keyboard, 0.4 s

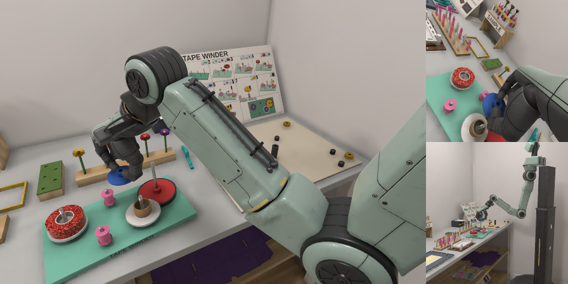R -190 341 404, 1 100 1, -82 0 58, 6, tips 23 38 129, 24 74 131, 8 54 77, -13 51 68. Base. Camera 483, 0 54 84, 100 0 0

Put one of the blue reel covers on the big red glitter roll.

> a88 f4 s30 q4 x6
